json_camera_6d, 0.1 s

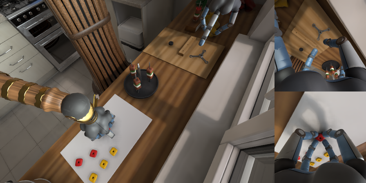R -156 188 624, 11 51 85, 76 51 -40, 28, tips 0 -24 178, 24 0 178, 0 24 178, -24 0 178. L 390 -323 652, 11 51 85, 79 47 -39, 36, tips 0 28 179, 146 0 157, 0 -28 179, -146 0 157. Camera 637, -11 -50 -86
{"right": {"position": [-0.156, 0.188, 0.624], "rotation": [0.636, -0.697, 0.333, 0.764, 0.507, -0.398], "gripper": 0.028, "thumb": [0.000, -0.024, 0.178], "index": [0.024, 0.000, 0.178], "middle": [0.000, 0.024, 0.178], "ring": [-0.024, 0.000, 0.178]}, "left": {"position": [0.390, -0.323, 0.652], "rotation": [0.599, -0.721, 0.349, 0.793, 0.473, -0.385], "gripper": 0.036, "thumb": [0.000, 0.028, 0.179], "index": [0.146, 0.000, 0.157], "middle": [0.000, -0.028, 0.179], "ring": [-0.146, 0.000, 0.157]}}

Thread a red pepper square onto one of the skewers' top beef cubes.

{"right": {"position": [-0.157, 0.182, 0.615], "rotation": [0.641, -0.696, 0.322, 0.759, 0.513, -0.402], "gripper": 0.012, "thumb": [0.000, -0.017, 0.175], "index": [0.015, 0.000, 0.174], "middle": [0.000, 0.013, 0.173], "ring": [-0.015, 0.000, 0.173]}, "left": {"position": [0.390, -0.322, 0.652], "rotation": [0.599, -0.720, 0.350, 0.793, 0.473, -0.385], "gripper": 0.036, "thumb": [0.000, 0.028, 0.179], "index": [0.146, 0.000, 0.157], "middle": [0.000, -0.028, 0.179], "ring": [-0.146, 0.000, 0.157]}}
